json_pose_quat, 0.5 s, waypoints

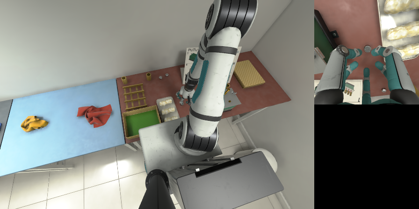R 380 -150 91, 0 0 -100, 93 36 0, 48, tips 0 -32 146, 31 -10 146, 19 26 146, -19 26 146, -30 -10 146. Base. Camera 1 170 936, 41 -12 -90, -27 -96 0
{"arm": {"position": [0.380, -0.150, 0.091], "rotation": [0.001, 0.565, 0.825, -0.002], "gripper": 0.048, "thumb": [0.000, -0.032, 0.146], "index": [0.031, -0.010, 0.146], "middle": [0.019, 0.026, 0.146], "ring": [-0.019, 0.026, 0.146], "little": [-0.030, -0.010, 0.146]}, "base": [0.000, 0.000, 0.000]}

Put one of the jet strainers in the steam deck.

{"arm": {"position": [0.381, -0.146, 0.047], "rotation": [0.002, 0.574, 0.819, 0.001]}}
